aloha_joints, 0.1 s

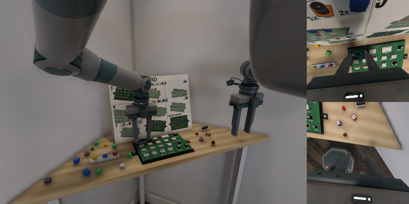R joints 29 50 -53 120 52 -94 56, 444 -287 95, 0 0 -100, 1 -100 0, 60. L joints 67 19 -100 74 -108 67 -119, 633 95 35, 0 0 -100, 0 -100 0, 50. Torso joints 865. Base. Camera -30 287 449, 89 -33 -32, -35 -94 0
[1.169, 0.332, -1.751, 1.294, -1.880, 1.177, -2.079, 0.39, 0.514, 0.872, -0.931, 2.093, 0.915, -1.643, 0.976, 0.47, 0.865, 0.000, 0.000, 0.000]

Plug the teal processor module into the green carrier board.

[1.171, 0.336, -1.749, 1.301, -1.874, 1.180, -2.079, 0.47, 0.513, 0.874, -0.931, 2.098, 0.915, -1.644, 0.979, 0.47, 0.864, 0.000, 0.000, 0.000]
